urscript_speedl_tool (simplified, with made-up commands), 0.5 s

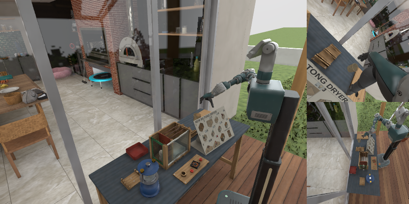R 450 723 1428, 8 98 17, -74 -5 68, 96, tips 15 -12 123, 24 106 124, 6 106 125, -10 41 66, -21 39 60. Base. Camera 1803, -2 43 90, 100 5 0

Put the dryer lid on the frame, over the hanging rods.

speedl(in_tool([0.000, 0.000, 0.000, 0.00, 0.00, 0.00]), a=5)
rq_move(0)
set_thumb([0.000, 0.000, 0.000])
set_index([0.000, 0.000, 0.000])
set_middle([0.000, 0.000, 0.000])
set_ring([0.000, 0.000, 0.000])
set_little([0.000, 0.000, 0.000])
set_base([-0.030, -0.067, 0.016])
